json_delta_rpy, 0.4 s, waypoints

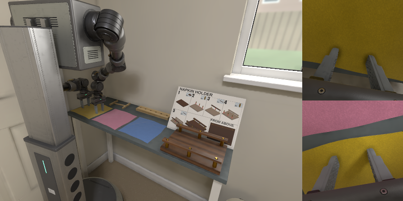R 377 90 15, 0 0 -100, -98 22 0, 50. L 416 265 14, 0 0 -100, -98 22 0, 50. Base. Camera -560 -684 576, 88 31 -37, 35 -94 3

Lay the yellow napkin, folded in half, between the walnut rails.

{"right": {"position": {"x": 0.0, "y": 0.0, "z": -2.0}}, "left": {"position": {"x": 0.0, "y": 0.0, "z": -2.0}, "rotation": {"roll": 0.0, "pitch": -0.2, "yaw": -0.3}}}
